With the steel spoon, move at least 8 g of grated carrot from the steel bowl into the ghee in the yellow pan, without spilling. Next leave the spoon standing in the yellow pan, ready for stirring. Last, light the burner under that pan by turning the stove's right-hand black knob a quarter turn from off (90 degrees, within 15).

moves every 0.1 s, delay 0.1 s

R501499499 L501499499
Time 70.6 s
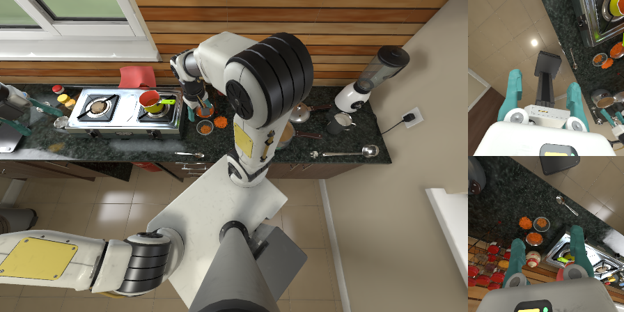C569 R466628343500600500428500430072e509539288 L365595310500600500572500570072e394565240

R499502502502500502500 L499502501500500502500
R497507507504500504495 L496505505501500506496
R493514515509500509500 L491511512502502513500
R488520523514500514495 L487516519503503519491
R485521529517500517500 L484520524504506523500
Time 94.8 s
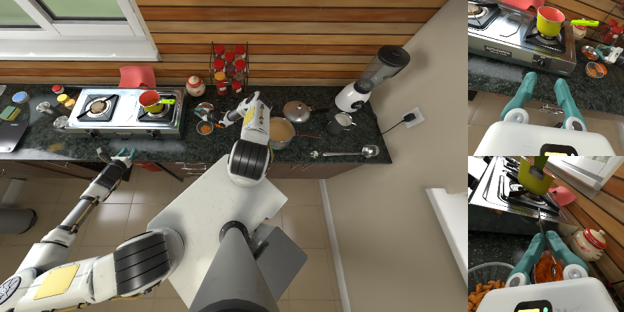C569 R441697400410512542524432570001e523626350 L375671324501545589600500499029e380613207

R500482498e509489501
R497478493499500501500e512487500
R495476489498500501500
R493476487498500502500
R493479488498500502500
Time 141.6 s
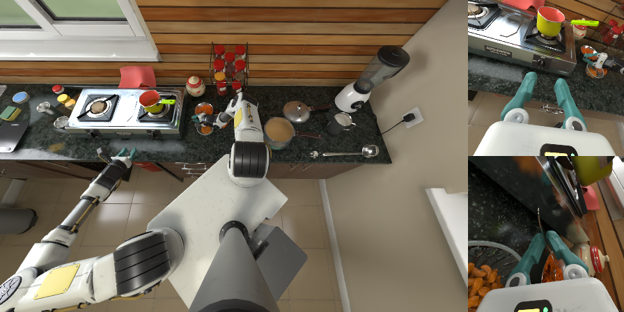C569 R433714397414536537480410539001e509628351 L375671324501545589600500499029e380613207

R503501502503500499500
R502500501502500499500
R501500501502500499500
hold
hold
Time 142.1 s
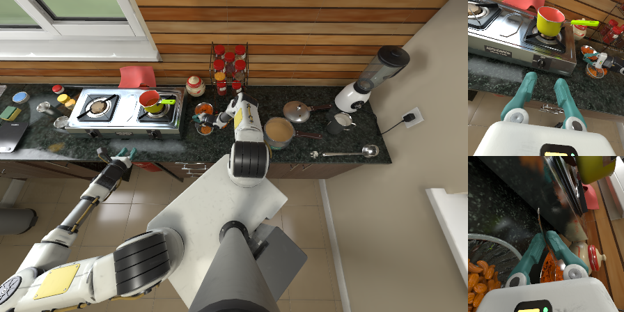C569 R434714398415536539478409536001e510629351 L375671324501545589600500499029e380613207

R501498499501500499500
R501497499502500499500
R500497500502500499500
R500497499502500499500
R500497498503500499500
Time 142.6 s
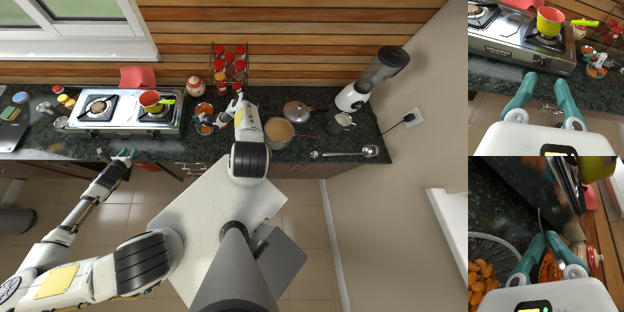C569 R434714398416537540476409534001e510628351 L375671323501545589600500499029e380613207

R500496498503500499500
R500496498503500499500e504500500
R500496498502500499500
R500496498502500499500
R500496498502500498500
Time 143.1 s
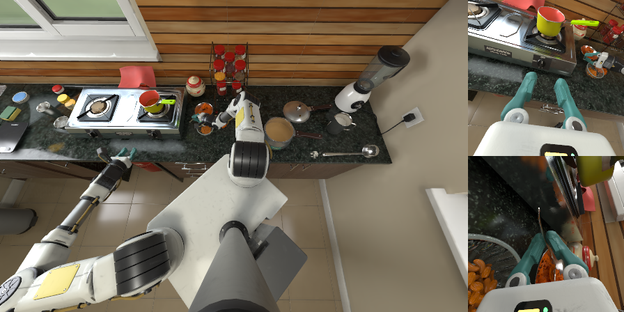C569 R434713397417536541475408530001e512627351 L375671323501545589600500499029e380613207

R500495497503500498500
R499494496503499499500
R500493495503500499500
R500492494503500498500
R500491494504500499500
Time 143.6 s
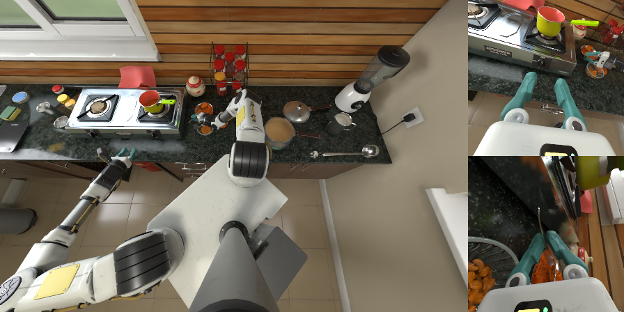C569 R433710396418537543472408526001e513624352 L375671323501545589600500499029e380613207

R500491493505500500500
R501491492506501502500
R501489491508501504500
R501488490509501505500
R501489490508501505500
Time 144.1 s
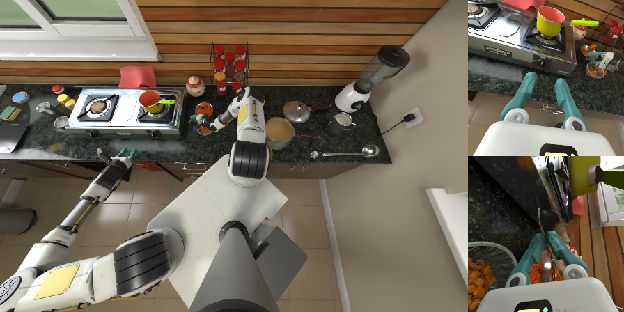C569 R433705392417530547474405516001e516624352 L375671323501545589600500499029e380613207

R501490492507501505500
R501492493506501504500
R501495496
hold
hold
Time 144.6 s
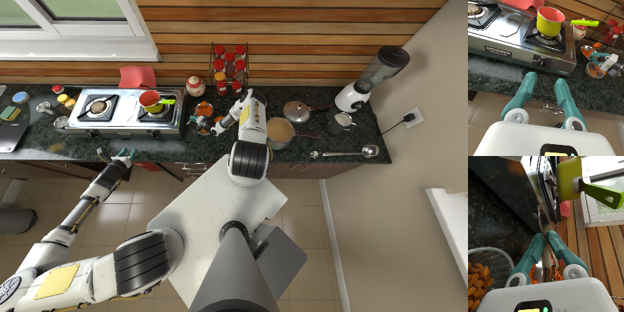C569 R434702389417521551480402507001e517625352 L375671324501545589600500499029e380613207

hold
hold
R500495498501500500500
R499489497
R497481495501499501500
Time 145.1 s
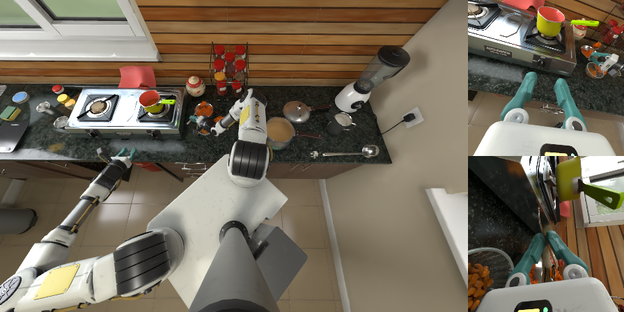C569 R433701389417520551480402506001e518623352 L375671323501545589600500499029e380613207

R496475493502498502500e507487502
R495469491503498502500e508483502
R493464491503498503500e507480502
R491462491502497503500e505478502
R489462491
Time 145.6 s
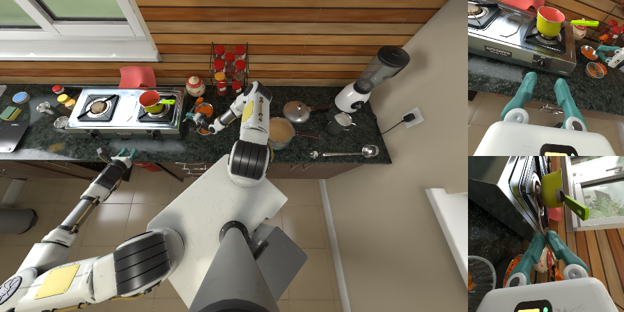C569 R431687385415516550483401503001e522614353 L375672324501545589600500499029e380613207

R485463493501498502500
R480463494
R475464495500499502500
R472466496
R468471497499500501500
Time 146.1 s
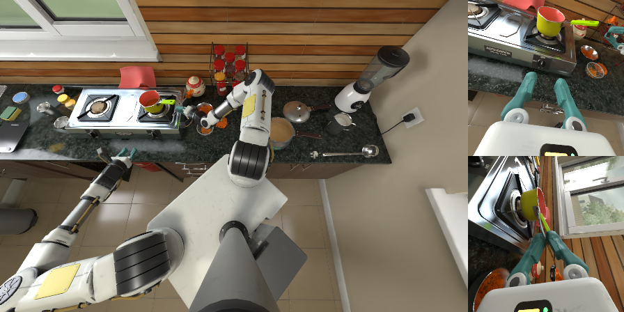C569 R420668382413514548486401502001e519603354 L375672324501545589600500499029e380613207

R466477497498500501500
R461484496498500501500
R458491496498500501500
R456497496497500501500
R455500496497500501500
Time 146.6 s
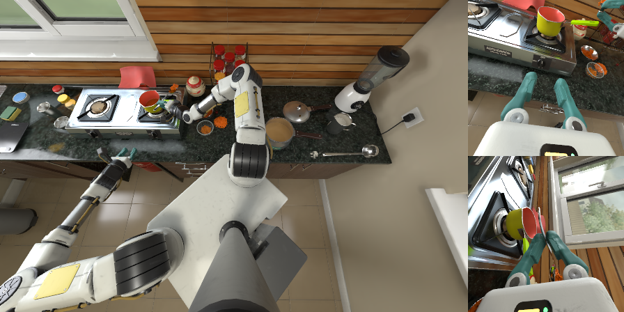C569 R400660381413514547487401505001e504603354 L375672324501545589600500499029e380613207

R455501496497501502500
R456502496497501502500
R456502497496500503500
R458501498493500504500
R461499500490500506500
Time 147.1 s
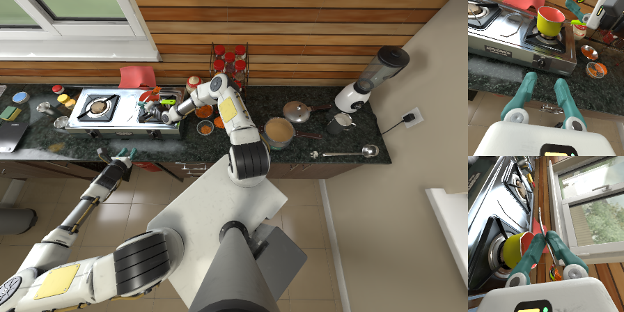C569 R376661380412513546492401512001e486611350 L376672323501545589600500499029e381613207

R466498501486501509500
R475495505483502513500
R484493509480504515500
R495490514478507517500
R503488518476509519500
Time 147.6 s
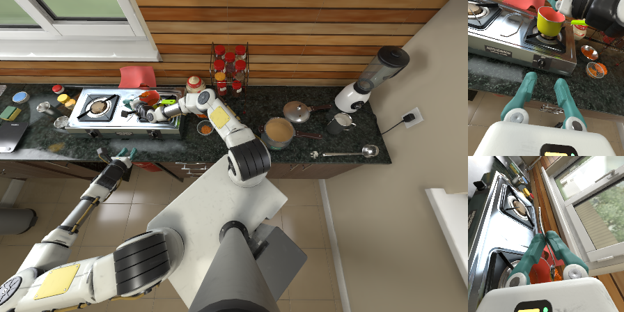C569 R362658383412508546513409540001e477621345 L376672323501545589600500499029e381613207

R508488522475510520500
R512488524475511520500
R514489526475512520500
R516489529475513521500
R518490530476514521500
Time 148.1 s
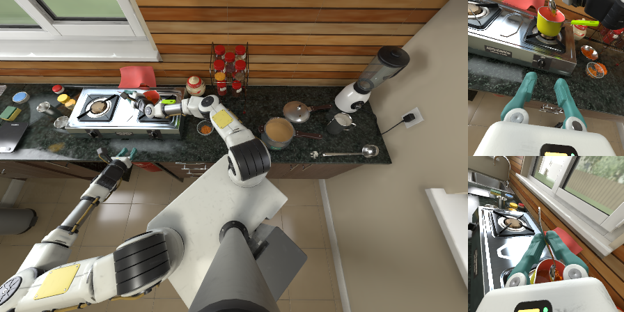C569 R366653395420502560550446568001e479627344 L376672323501545589600500499029e381613207

R520492529476515521500
R523495529476514522500
R526499527476513523500
R529504526476512524500e509515498
R530508523477511524500
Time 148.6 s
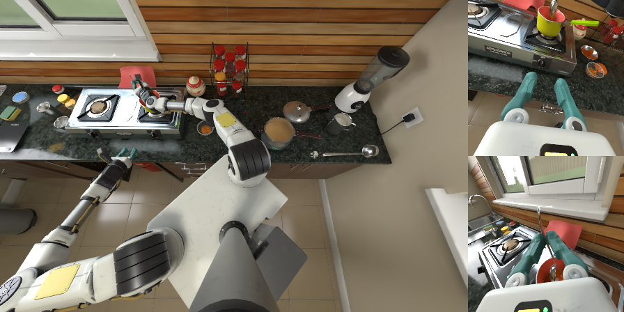C569 R377651410436504577577503564001e483632344 L376672323501545589600500499029e381613207

R528511519481510522500
R524511514484509520500
R517509509488506515500
R511506505492504510500
R506503502
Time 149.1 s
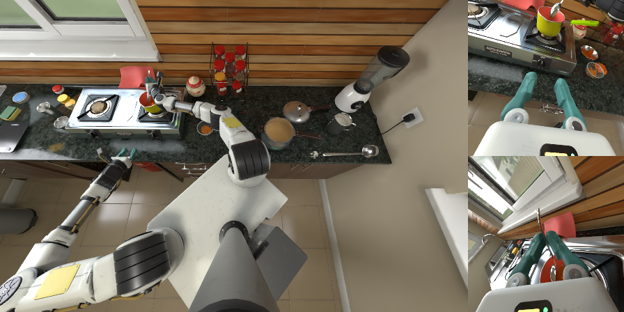C569 R388656418445508583576546545001e487638342 L376672323501545589600500499029e381613207

hold
hold
hold
hold
hold
